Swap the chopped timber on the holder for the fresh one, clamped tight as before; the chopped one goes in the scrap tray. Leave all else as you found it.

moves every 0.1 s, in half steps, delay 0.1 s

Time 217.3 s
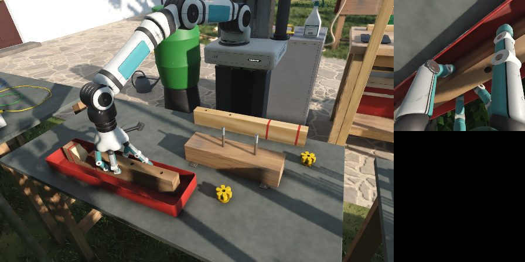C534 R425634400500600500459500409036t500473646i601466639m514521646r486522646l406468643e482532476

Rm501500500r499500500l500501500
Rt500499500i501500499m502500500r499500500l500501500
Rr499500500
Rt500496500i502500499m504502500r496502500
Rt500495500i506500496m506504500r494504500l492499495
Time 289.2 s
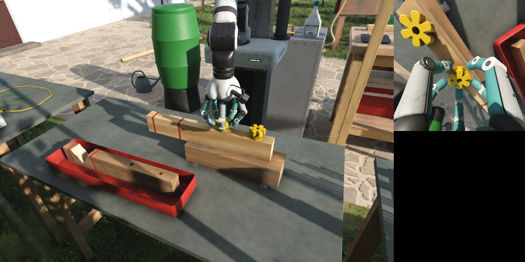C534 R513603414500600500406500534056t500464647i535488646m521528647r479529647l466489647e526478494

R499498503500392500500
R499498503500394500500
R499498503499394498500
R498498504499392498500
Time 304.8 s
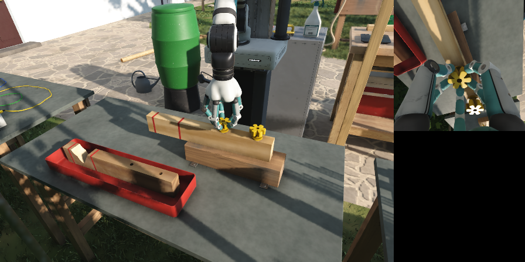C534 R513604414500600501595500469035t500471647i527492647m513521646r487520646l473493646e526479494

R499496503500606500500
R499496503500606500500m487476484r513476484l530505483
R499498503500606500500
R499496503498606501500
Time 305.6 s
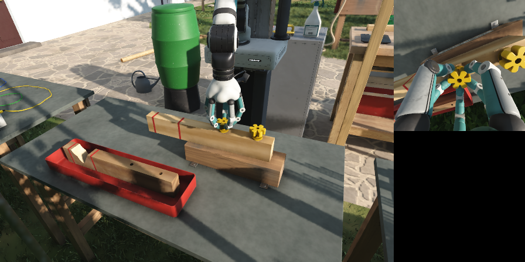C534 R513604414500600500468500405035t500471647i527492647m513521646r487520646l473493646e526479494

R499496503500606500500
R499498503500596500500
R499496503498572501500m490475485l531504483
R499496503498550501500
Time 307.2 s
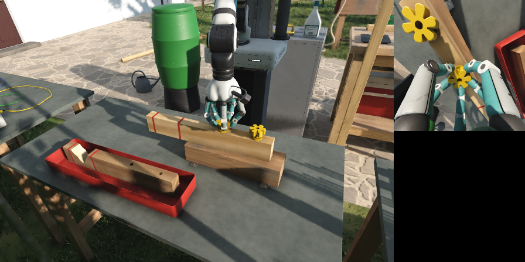C534 R513604415500600500408500539035t500471647i527490647m515519646r489521646l474494646e526479494

R500496500498528501500i470513481m488477485r504473485l532500482
R500496500500520500500
R499496498500518500500t500524487i470515481m487478486r502472485l532497482
R499498503500496500500
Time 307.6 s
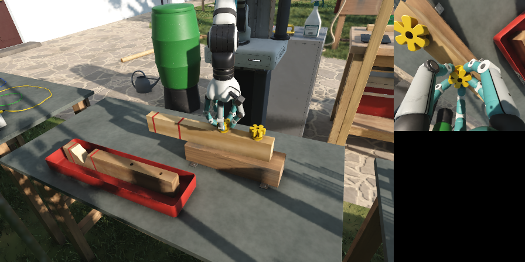C534 R513604415500600500416500554035t500471647i527489647m517518646r491521645l474495646e526478494

Ri469516480m486479486r501471485l532496482
Ri470516481m486479486r500471485l532496482
R499498503500504500500
Ri469515480m487479487r500472486
Rt500518492i477511487m491485491r505480490l524499488
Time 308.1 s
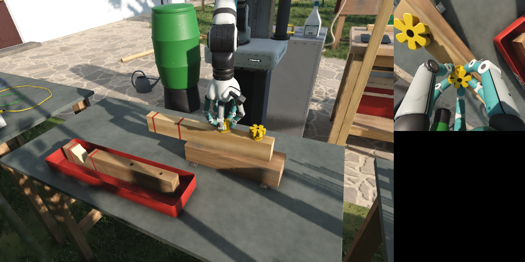C534 R513604415500600500414500551035t500471647i528491647m516519646r490521645l474493646e526478494

Rt500505498i493502498m497495498r500494498l507499498
Rt500501500i503496501m500501500r499501500l500501500
Rt500500499i503496501l499500500
Rt500500499i503496501m500501500r499501500
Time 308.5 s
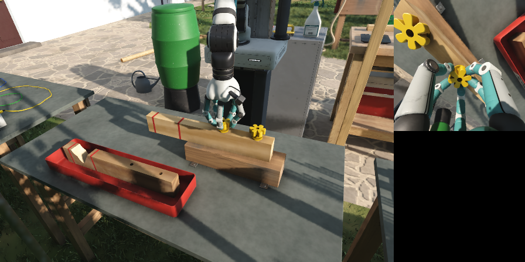C534 R513604415500600500414500551037t500469647i527496646m517519646r490521646l473493647e526478494

Ri502496501m500501500r498500500l500499500
Rt500497500i504495501m501503500r497502500l498498500
Rt500493500i507494500m505509500r491507500l493495500
Rt500490500i509495499m508513499r486511500l488493499
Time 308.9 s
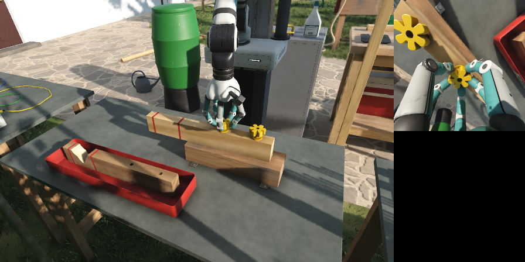C534 R513604415500600500415500552041t500468647i530492647m517521647r489523646l471494647e526478494

Rt500490500i510496500m508512500r486512501l488494500
Rt500490500i510497500m507511500r490510501l489496500
Rt500490500i511497500m506509500r493509500l490497500
Rt500489500i511497500m506510500r493508500l490497500
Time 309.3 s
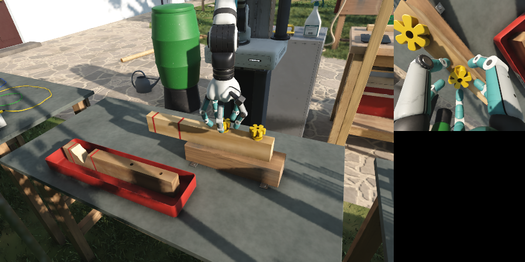C534 R513604415500600500415500552070t500456647i541486647m525534646r475535646l460487647e526478494

Rt500489500i511497500m507510500r493509500l489496500
Ri508498500m505508500r494507500l491497500
Rr496505500
hold
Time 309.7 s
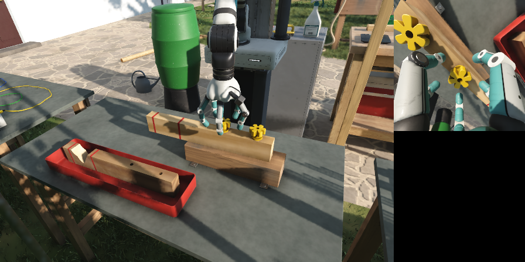C534 R513604415500600500415500552097t500443647i553483647m533545646r467545647l447483647e526478494

Rm501501500
R499494503
R499482503
R499466503
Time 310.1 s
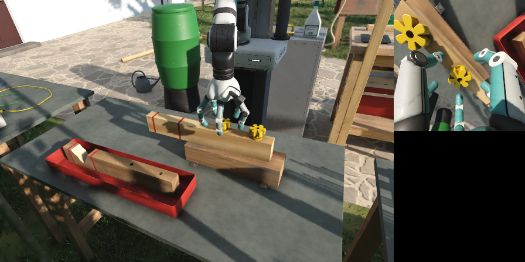C534 R513604415500600500415500552099t500442647i554483647m534547646r466547646l445482647e526478494

R500444504
R504428509
R509418525
R518418543
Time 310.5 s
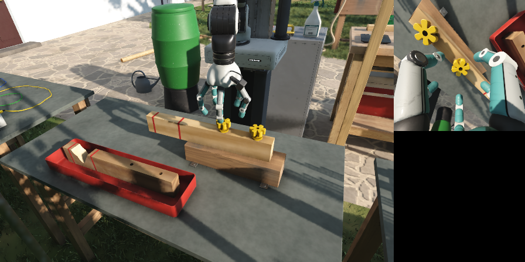C534 R514591416500600500415500552100t500442647i554483647m534547646r466547646l445482647e527474500

R527430561
R534442571
R533452569
R528458563
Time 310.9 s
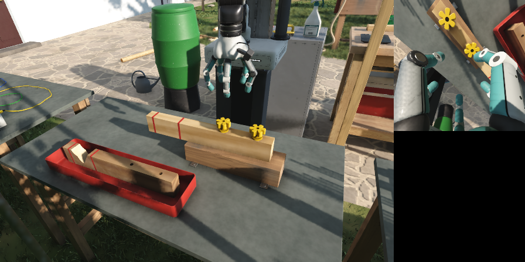C534 R520577428500600499415500552100t500442647i554483647m534547646r466547646l445482647e531467516

R520470546
R512480530
R505490516
hold
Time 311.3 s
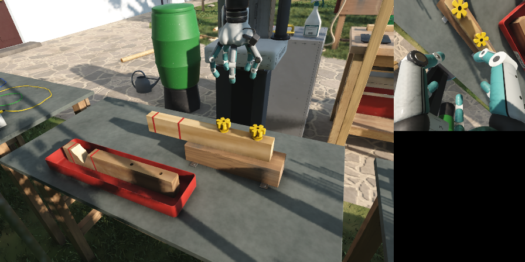C534 R524572437500600499415500552100t500442647i554483647m534547646r466547646l445482647e533463528

hold
hold
hold
hold
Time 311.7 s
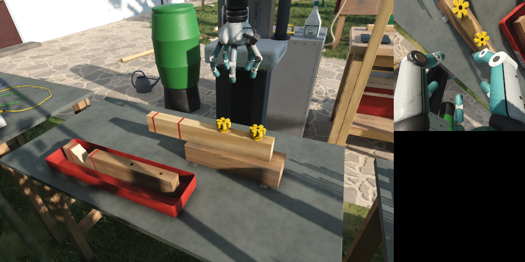C534 R524572437500600500415500552100t500442647i554483647m534547646r466547646l445482647e533463528

hold
R499498503
hold
hold
